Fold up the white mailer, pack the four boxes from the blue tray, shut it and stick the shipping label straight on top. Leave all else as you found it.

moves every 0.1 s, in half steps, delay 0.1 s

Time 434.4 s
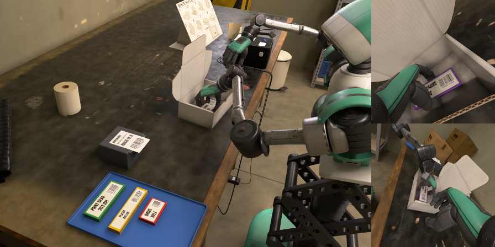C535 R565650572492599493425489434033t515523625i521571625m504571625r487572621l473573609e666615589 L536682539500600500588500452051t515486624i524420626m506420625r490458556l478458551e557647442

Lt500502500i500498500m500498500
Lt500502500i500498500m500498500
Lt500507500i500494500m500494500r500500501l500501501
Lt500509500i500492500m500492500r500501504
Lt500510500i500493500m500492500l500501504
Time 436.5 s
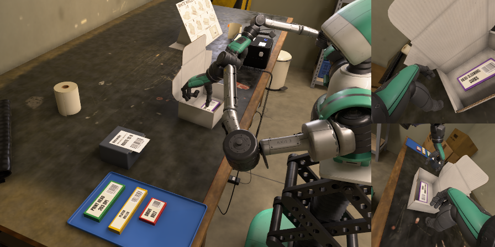C535 R565650572492599493425489434033t515523625i521571625m504571625r487572621l473573609e666615589 L519655506499600500588501452067t515494625i523412626m506412625r490460566l479461560e546637416

L441500410
L442500411500498500500
L441500413500496500500e515506435
L439500412
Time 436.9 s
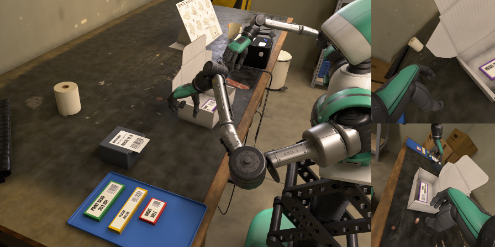C535 R565650572492599493425489434033t515523625i521571625m504571625r487572621l473573609e666615589 L507655487500600500589500454067t515494625i523412626m506412625r490460566l479461560e548637399

L441502410
L442500411500496500500
L442500411
L441500410499496501500
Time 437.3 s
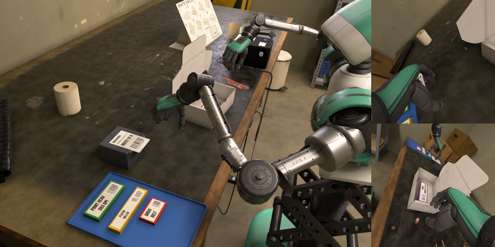C535 R565650572492599493425489434033t515523625i521571625m504571625r487572621l473573609e666615589 L494655468500600500590500456067t515494625i523412626m506412625r490460566l479461560e551637387

L439500412
L441500413500496500500
L442500411
L442500411500498500500
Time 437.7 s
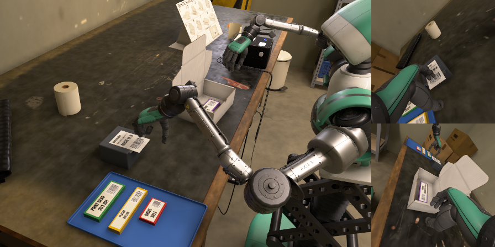C535 R565650572492599493425489434033t515523625i521571625m504571625r487572621l473573609e666615589 L481656449500600500591500458067t515494625i523412626m506412625r490460566l479461560e555635378

L442500411499496501500e507482480
L441500413
L442506414500496500500
L445520417
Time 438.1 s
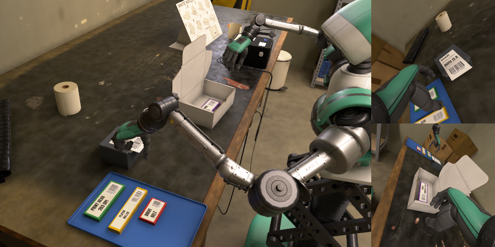C535 R565650572492599493425489434033t515523625i521571625m504571625r487572621l473573609e666615589 L470656432500600500592500460067t515494625i523412626m506412625r490460566l479461560e557632374

L449532422
L452544428499498501500
L453552432499496501500
L460552440
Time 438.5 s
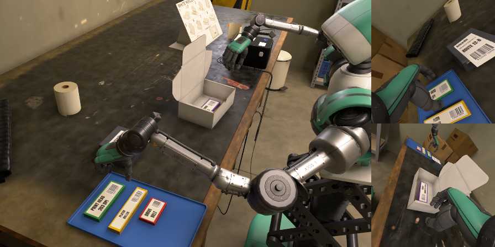C535 R565650572492599493425489434033t515523625i521571625m504571625r487572621l473573609e666615589 L457664414501600500592499461067t515494625i523412626m506412625r490460566l479461560e556632374

L477534463
L492512488
L500500500
hold
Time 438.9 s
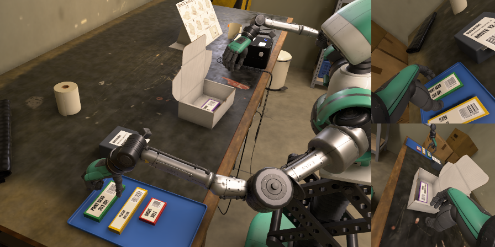C535 R565650572492599493425489434033t515523625i521571625m504571625r487572621l473573609e666615589 L452670407501600500593499462067t515494625i523412626m506412625r490460566l479461560e555633377

L500504500t500499500i500501500m500501500
L495522503t500497500m500502500r500500499
L492538506500502500500t500499500m500501500r499500500
L495542506t500497500m500502500
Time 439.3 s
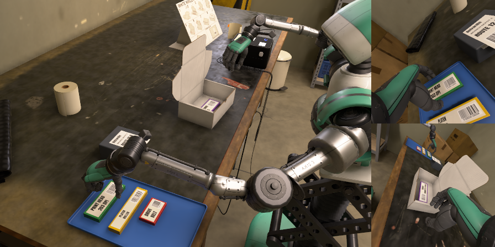C535 R565650572492599493425489434033t515523625i521571625m504571625r487572621l473573609e666615589 L452673408500600500593500462065t515493625i523413626m506414625r490460566l479461560e555634377

L496534502t500501500m500499500
L500528500
L500526500m500499500
L500516500r501500500
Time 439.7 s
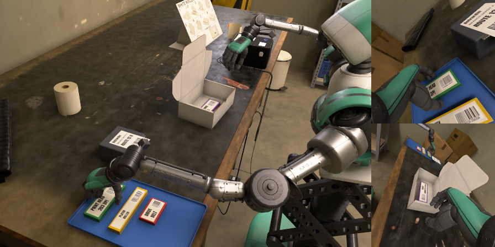C535 R565650572492599493425489434033t515523625i521571625m504571625r487572621l473573609e666615589 L451680408500600500592500461065t515493625i523413626m506413625r490460566l478461560e555636379

L500504500
hold
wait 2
Lt500498500i500501500m500503500
Lt500493500i500507500m500508500
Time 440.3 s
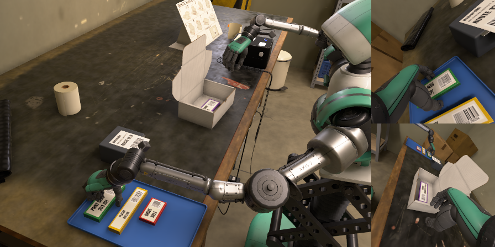C535 R565650572492599493425489434033t515523625i521571625m504571625r487572621l473573609e666615589 L451682408500600500592500462065t515493625i523413626m506413625r491460566l479461560e555637379

Lt500489500i500511500m500512500
Lt500489500i500511500m500512500
Lt500501500i500500499m500501500
Lt500492499i500501499m500502499r500500499l500500499
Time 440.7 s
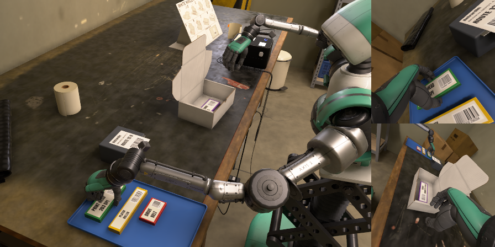C535 R565650572492599493425489434033t515523625i521571625m504571625r487572621l473573609e666615589 L451682408500600500592500462049t515486625i524422626m506423626r491460566l479461560e555637379

Lt501483497i499505499m500506498r500500497l501500497
Lt501477496i499510499m500510497
Lt501480496r500500497l501499497
L500494500t501477495i499514498m500514496r499500497l501500497
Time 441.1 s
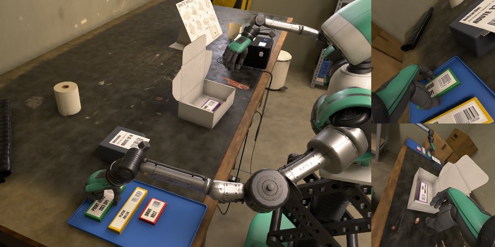C535 R565650572492599493425489434033t515523625i521571625m504571625r487572621l473573609e666615589 L451682408500600500592500462047t515484624i523422625m506422625r491460563l479461557e555637379

L500488500m500513497
L500474500r500500497l500500498
L500462500i499512498l500500498
L503442500r500499497l500500498
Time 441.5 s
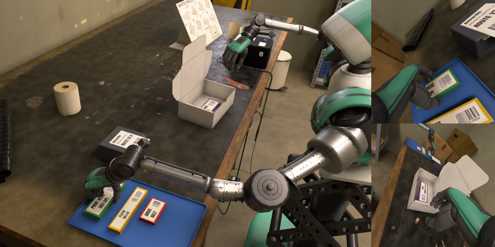C535 R565650572492599493425489434033t515523625i521571625m504571625r487572621l473573609e666615589 L451678408500600500592500462047t515484624i523423625m507423625r490460560l479461554e555636379

L503434500
L501454501r500499498l500499498
L500482500
hold
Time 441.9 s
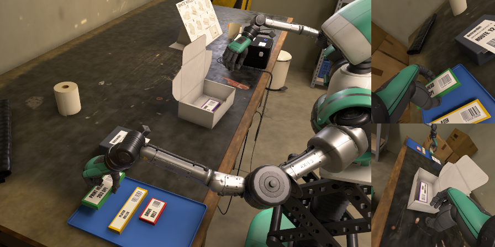C535 R565650572492599493425489434033t515523625i521571625m504571625r487572621l473573609e666615589 L451668408500600500592500462047t515484624i523423625m507423625r490459557l479460552e554633379

L500500500t502476495r499499499l500499499
L505498507e504496493
L525482535
L547466568500502500500
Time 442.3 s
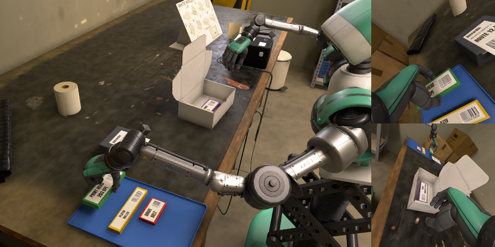C535 R564650572492599493425489434033t515523625i521571625m504571625r487572621l473573609e666615589 L452668409500600500592500462047t515484624i523423625m507423625r490458556l478459551e554632378

L558460586
L558460589500502500500
L558464589
L559468590501504499500
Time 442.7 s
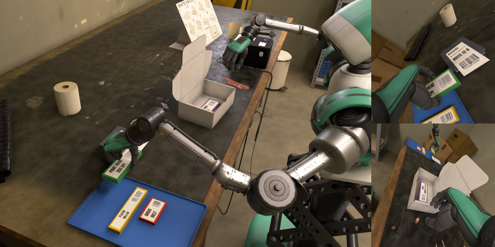C535 R565650572492599493425489434033t515523625i521571625m504571625r487572621l473573609e666615589 L464659427499600500592500460047t515484624i523423625m507423625r490458556l478459551e556633375

L559476593e492500512
L559482593
L561488594500502500500
L562492593500504500500
